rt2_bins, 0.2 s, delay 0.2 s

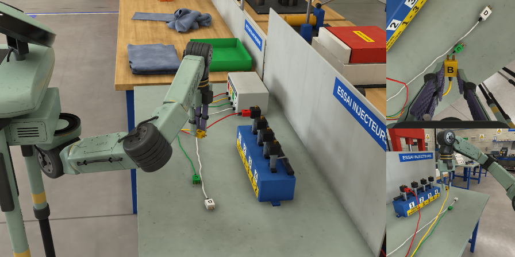R 636 79 179, -1 0 -100, -68 -73 0, 23. Base. Camera 465 -1215 889, 11 87 -48, 99 -12 1

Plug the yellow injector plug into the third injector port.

0 152 121 130 128 128 157 225 128 128 128
